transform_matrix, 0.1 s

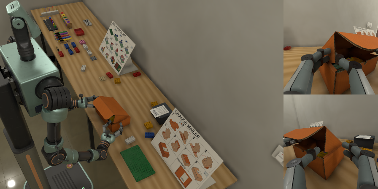R 422 -138 852, 82 57 7, 57 -82 0, 58, tips 0 -37 146, 12 36 147, -12 41 146. L 443 94 853, 86 -50 11, -50 -87 1, 1, tips 0 9 146, 12 -7 147, -12 -9 147. Base. Camera -148 -1055 2158, 47 55 -69, 80 -60 6
right matrix: -0.059 0.572 0.818 0.422 -0.045 -0.820 0.571 -0.138 0.997 -0.004 0.074 0.852; gripper: 0.058; thumb: 0.000 -0.037 0.146; index: 0.012 0.036 0.147; middle: -0.012 0.041 0.146
left matrix: -0.091 -0.501 0.861 0.443 0.066 -0.865 -0.497 0.094 0.994 0.011 0.112 0.853; gripper: 0.001; thumb: 0.000 0.009 0.146; index: 0.012 -0.007 0.147; middle: -0.012 -0.009 0.147
base: 0.000 0.000 0.000

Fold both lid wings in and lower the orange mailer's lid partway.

right matrix: 0.013 0.719 0.695 0.425 0.029 -0.695 0.718 -0.169 1.000 0.011 -0.029 0.871; gripper: 0.104; thumb: 0.000 -0.064 0.145; index: 0.012 0.063 0.146; middle: -0.012 0.063 0.146
left matrix: -0.086 -0.508 0.857 0.443 0.064 -0.861 -0.504 0.092 0.994 0.011 0.107 0.852; gripper: 0.000; thumb: 0.000 -0.004 0.139; index: 0.012 0.009 0.138; middle: -0.012 0.003 0.142
